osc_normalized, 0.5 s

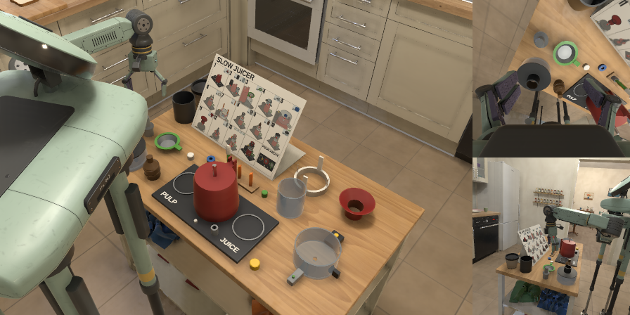R 664 74 222, -17 -2 -99, 14 -99 0, 110. Base. Camera -441 -549 1100, 69 19 -70, 26 -97 -1

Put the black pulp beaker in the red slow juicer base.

[0.590, -0.231, -0.311, -0.040, 0.156, 0.144, -0.83, 0.000, 0.000, 0.000]
